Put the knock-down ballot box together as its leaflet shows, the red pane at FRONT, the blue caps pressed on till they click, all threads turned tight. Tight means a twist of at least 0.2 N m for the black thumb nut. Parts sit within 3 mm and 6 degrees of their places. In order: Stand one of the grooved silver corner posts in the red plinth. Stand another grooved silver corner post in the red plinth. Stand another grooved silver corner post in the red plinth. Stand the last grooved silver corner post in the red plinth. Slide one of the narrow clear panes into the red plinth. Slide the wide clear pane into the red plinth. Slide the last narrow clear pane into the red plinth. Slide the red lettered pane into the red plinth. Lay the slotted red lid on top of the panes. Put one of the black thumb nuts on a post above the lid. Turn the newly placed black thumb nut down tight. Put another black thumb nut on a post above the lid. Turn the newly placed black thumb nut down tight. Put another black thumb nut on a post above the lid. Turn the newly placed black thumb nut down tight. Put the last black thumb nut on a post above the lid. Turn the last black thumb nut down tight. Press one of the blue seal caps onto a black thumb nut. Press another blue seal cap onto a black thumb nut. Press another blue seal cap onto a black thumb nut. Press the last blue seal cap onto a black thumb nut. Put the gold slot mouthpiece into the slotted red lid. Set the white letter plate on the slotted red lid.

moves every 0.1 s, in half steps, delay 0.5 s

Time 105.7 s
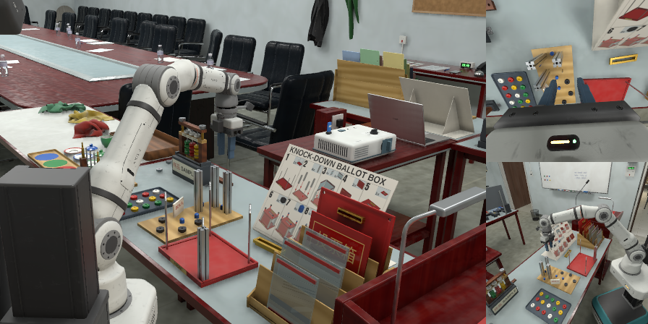C519 R487637654499600498564499423040e448566573

R500536500
R500534500
R500532500
R500518500
R500506498
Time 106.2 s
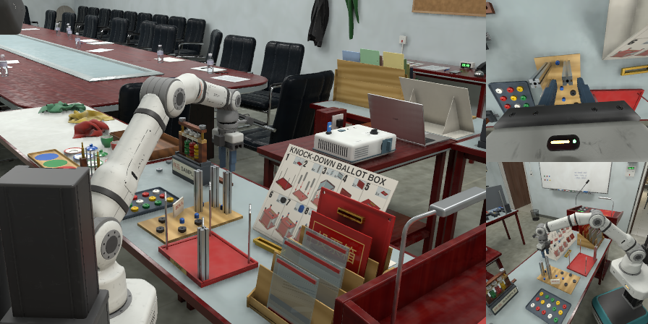C519 R488651659500600499565499424040e449571578

hold
hold
R500500500500500500460
hold
hold
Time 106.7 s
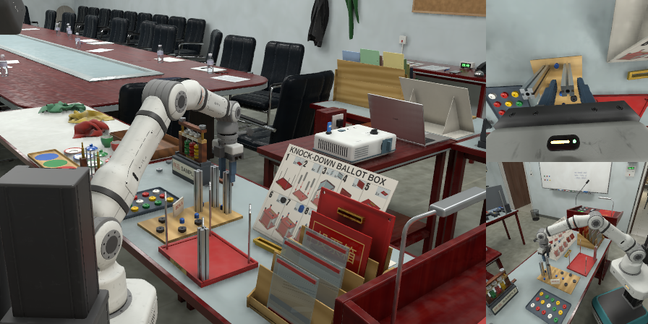C519 R488658659500600499565499424040e450572579

hold
hold
hold
R500492500
R500464500
R500434500
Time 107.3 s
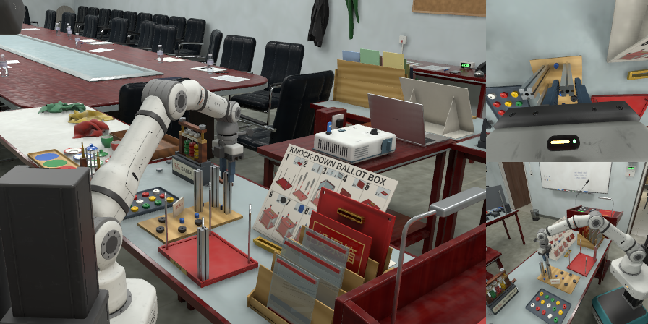C519 R488658659500600499565499424022e450572579

R500412498
R502406494
R503408482
R507416464500502500500
R512420443
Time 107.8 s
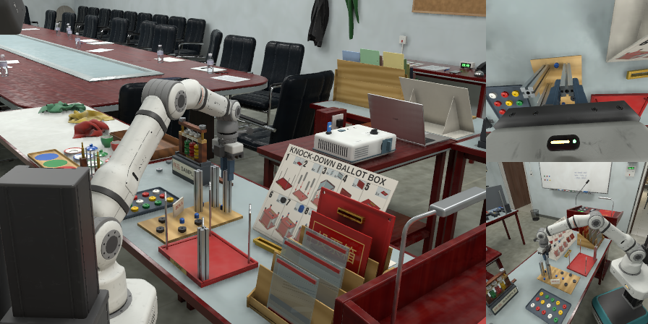C519 R488654659500600499565499424022e449571577

R515426427500502502500
R519436415500502500500
R520446407500504500500
R520454403
R520460399
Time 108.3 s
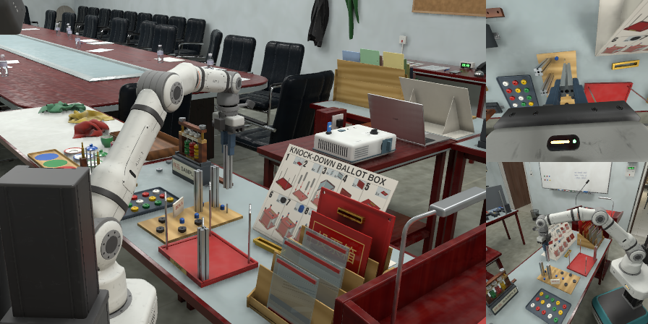C519 R489630654500600500564500423022e448562569

R520466397
R522468397498502500500
R524472397
R524476397
R522478395
